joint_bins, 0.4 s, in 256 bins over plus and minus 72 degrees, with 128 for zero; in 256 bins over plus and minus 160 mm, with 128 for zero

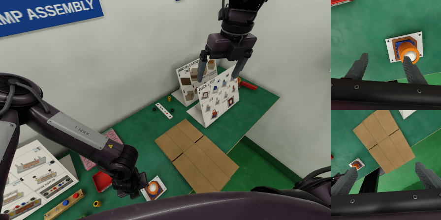R joints -21 146 40 105 -77 50 142, 445 -235 528, 0 0 -100, 0 -100 0, 110. L joints 94 14 -136 129 -50 -23 -153, 235 94 128, 0 0 -100, 21 -98 0, 66. Torso joints 875. Base. Camera 131 -13 781, 62 -10 -78, -16 -99 0

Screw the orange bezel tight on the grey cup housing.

128 128 128 127 128 129 127 255 131 139 127 135 127 126 127 153 126 128 128 128
